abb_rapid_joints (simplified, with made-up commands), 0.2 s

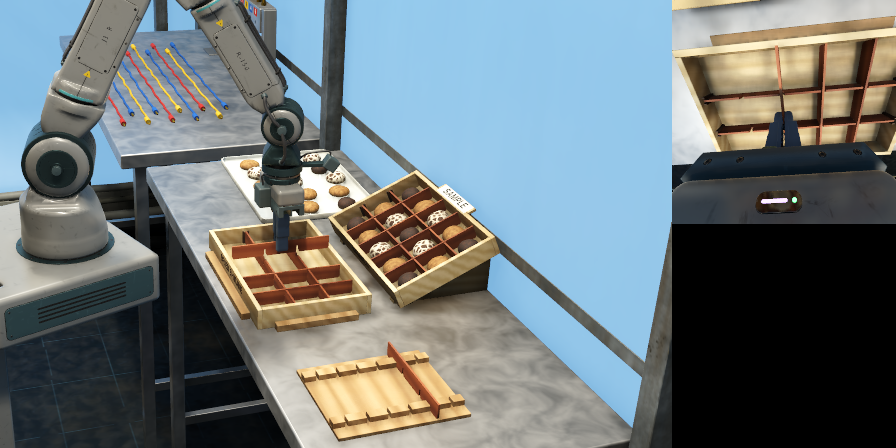R joints 31 19 -5 130 3 31 -19, 360 -220 916, 0 0 -100, -34 -94 0, 2. Torso joints 523. Base. Camera -678 -1529 1706, 61 68 -41, 76 -65 4
MoveAbsJ [31.4,18.9,-5.5,130.3,3.5,30.5,-19.4], v10, fine, tool0;
g_MoveTo 2.0;
Set_torso [522.9];
Set_base [0.0,0.0,0.0];

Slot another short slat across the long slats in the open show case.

MoveAbsJ [31.5,19.3,-5.4,130.4,3.6,30.0,-19.5], v20, fine, tool0;
g_MoveTo 0.0;
